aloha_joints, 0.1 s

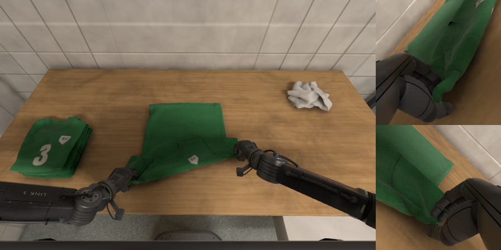R joints 17 55 -60 113 -1 -45 70, 433 -193 829, 13 9 -99, 98 14 15, 14, tips 12 26 104, 18 52 105, 3 53 105, -11 52 102, -23 54 92. L joints 56 65 -124 125 -29 -49 106, 327 199 827, 13 -8 -99, -93 34 -15, 22, tips 13 -22 104, 17 -56 106, 4 -56 106, -11 -57 102, -23 -59 92. Torso joints 815. Base. Head 0 55. Camera 124 0 1474, 57 0 -82, 0 -100 0
[0.977, 1.136, -2.160, 2.186, -0.514, -0.847, 1.843, 0.27, 0.013, -0.022, 0.104, 0.017, -0.056, 0.106, 0.004, -0.056, 0.106, -0.011, -0.057, 0.102, -0.023, -0.059, 0.092, 0.293, 0.960, -1.055, 1.978, -0.012, -0.785, 1.229, 0.17, 0.012, 0.026, 0.104, 0.018, 0.052, 0.105, 0.003, 0.053, 0.105, -0.011, 0.052, 0.102, -0.023, 0.054, 0.092, 0.815, 0.000, 0.000, 0.000, 0.000, 0.960]

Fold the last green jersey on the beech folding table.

[0.962, 1.151, -2.163, 2.195, -0.539, -0.850, 1.850, 0.33, 0.013, -0.018, 0.104, 0.017, -0.060, 0.106, 0.004, -0.061, 0.105, -0.011, -0.061, 0.102, -0.023, -0.063, 0.092, 0.282, 0.970, -1.052, 1.992, -0.020, -0.788, 1.236, 0.26, 0.012, 0.021, 0.104, 0.018, 0.056, 0.105, 0.003, 0.058, 0.105, -0.011, 0.057, 0.102, -0.023, 0.060, 0.092, 0.815, 0.000, 0.000, 0.000, 0.000, 0.960]
